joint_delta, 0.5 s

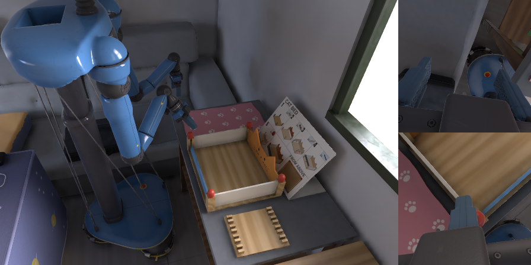R joints -48 -4 129 -43 -110 60, 397 -75 174, 55 -35 -76, -54 -84 0, 0. L joints 31 5 110 0 -114 -24, 398 410 77, 0 0 -100, 12 -99 0, 90. Torso joints 656. Base. Camera 155 -1107 1082, 19 72 -67, 97 -25 0

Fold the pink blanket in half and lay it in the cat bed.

R636698265610466584562 L400546424503529812472 B500500500
